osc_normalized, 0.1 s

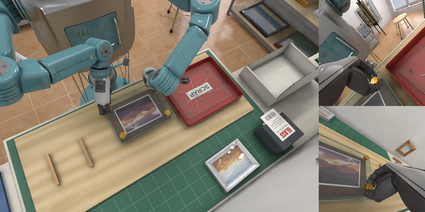R 396 -79 66, 0 0 -100, 84 -55 0, 16, tips 15 31 125, 24 62 126, 6 62 125. L 398 109 65, -1 -1 -100, 100 -4 -1, 16, tips 15 -31 124, 24 -63 125, 6 -62 125. Base. Camera 770 -123 768, -36 28 -89, 51 86 6

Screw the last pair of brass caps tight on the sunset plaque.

[0.001, 0.001, -0.002, 0.011, -0.001, -0.021, 0.96, 0.000, 0.000, 0.000, 0.000, 0.000, 0.000, 0.000, 0.000, 0.000, 0.000, -0.002, -0.001, -0.003, -0.010, -0.008, 0.97, 0.000, 0.000, 0.000, 0.000, 0.000, 0.000, 0.000, 0.000, 0.000, 0.000, 0.000, 0.000]
